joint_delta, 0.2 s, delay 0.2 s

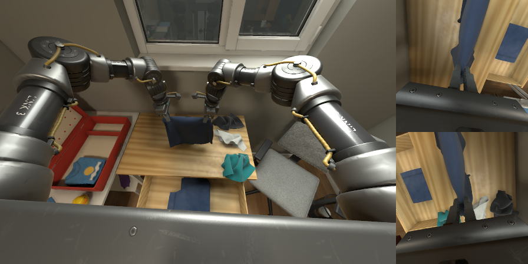R joints 90 0 -111 61 -61 15 65, 607 -10 445, 0 20 -98, 100 1 0, 11. L joints 96 19 -121 76 -58 16 60, 606 195 443, 0 -10 -100, -100 -1 0, 9. Torso joints 937. Base. Head 3 54. Camera 122 4 998, 58 3 -81, 5 -100 0

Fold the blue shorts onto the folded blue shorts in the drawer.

R502502502505499498502495 L502501501502498500501498 T499 E499500
